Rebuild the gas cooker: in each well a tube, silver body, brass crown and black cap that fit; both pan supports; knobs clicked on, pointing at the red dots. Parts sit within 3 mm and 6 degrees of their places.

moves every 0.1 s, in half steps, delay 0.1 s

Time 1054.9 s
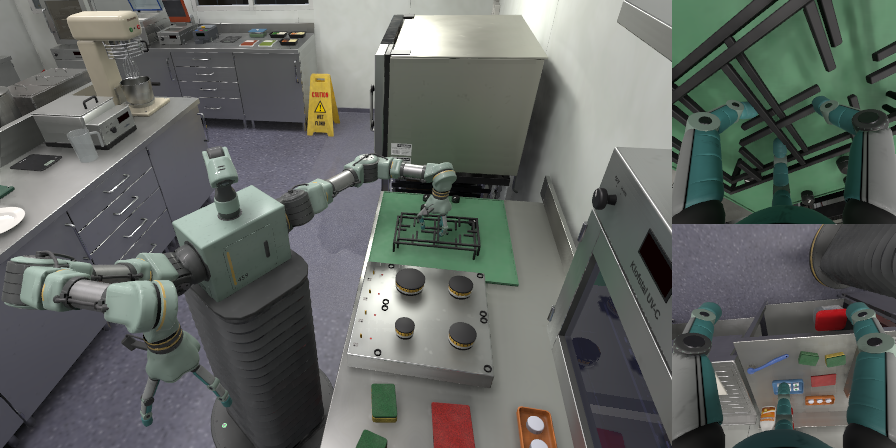C536 R421680367500600500572500569142t500418647i571541647m429541647e355630392 L584752580497600500402497520060t500544646i530477645m475478644e518695600

L496458499t500476494i494514498m510521495
L497442499i494515497m509522494
L497422497i495515497m509524493
L496412495500502500500
L495410485500512500500i496515497m508524493
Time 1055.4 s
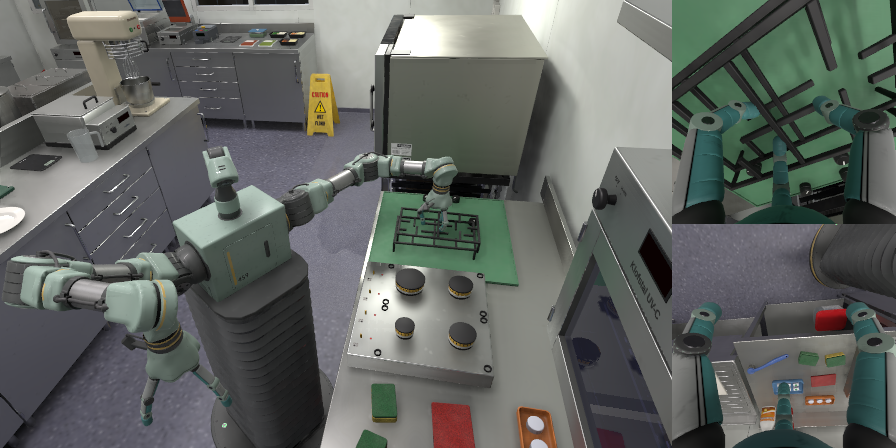C536 R421680367500600500572500569142t500418647i571541647m429541647e355630392 L584743580497600500402497520060t500545647i530479646m475479646e519692600

L492418475500522500500
L491432465499534498500i498515497m507524492
L489446459499544498500i499515497m507524493
L488460457500548500500
L489470459502550499500i500515497m507522493
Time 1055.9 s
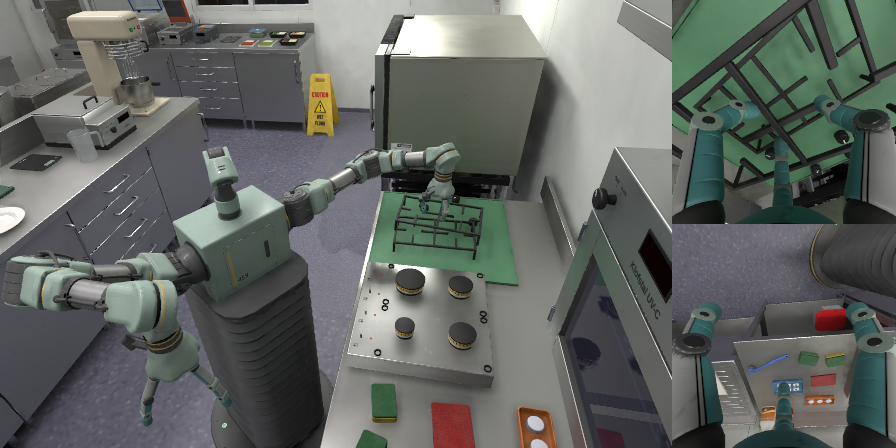C536 R421680367500600500572500569142t500418647i571541647m429541647e355630392 L583729573497600501410497543060t500546647i530480646m474481646e521689598

L489474459500550500500i501515497
L491478459499550498500
L488478457499550498500
L488480457499550498500
L488482457500550500500
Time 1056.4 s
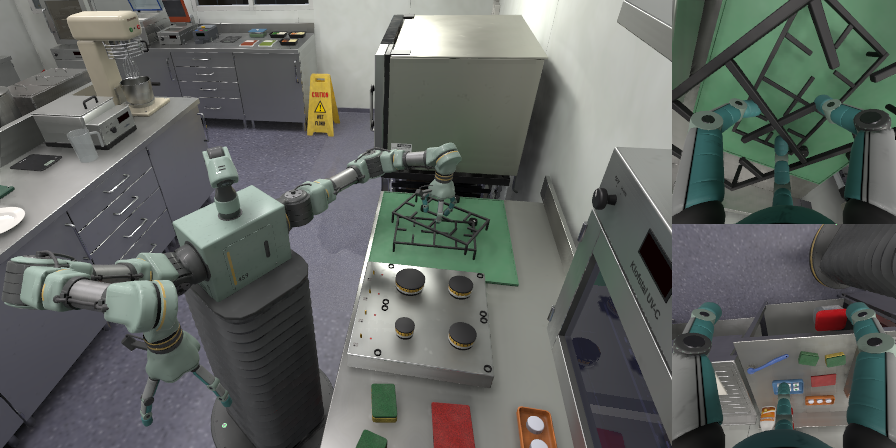C536 R421680367500600500572500569142t500418647i571541647m429541647e355630392 L581726565498600502430497572060t500547647i531481646m475481646e523688596

L490484457500550500500
L490484455500550500500
L488484456498550501500
L488484456498550501500
L488486456498550501500
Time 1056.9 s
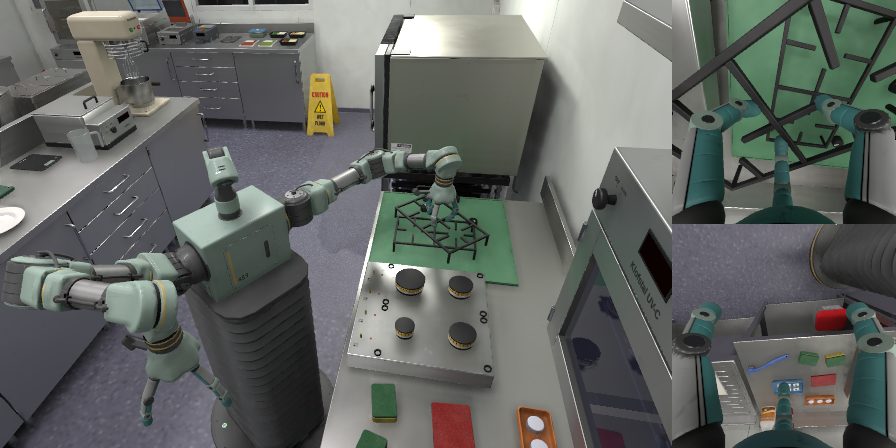C536 R421680367500600500572500569142t500418647i571541647m429541647e355630392 L580724557499600503457497590060t500547647i531481646m475481646e526687593

L488488457499550498500
L488488456499550498500
L488488456499550498500
L490488455500550500500
L490488457498550501500
